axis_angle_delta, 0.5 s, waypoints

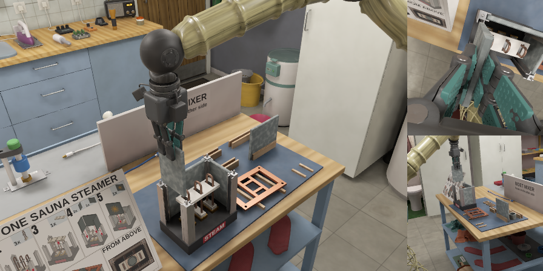R 706 215 328, 0 0 -100, -12 -99 0, 9. Camera 221 668 788, 54 -64 -54, -77 -64 -2

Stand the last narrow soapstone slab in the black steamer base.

position: 0.4 -0.1 -10.0; rotation: 0.05 -0.46 -0.88 0.1; gripper: 0.0
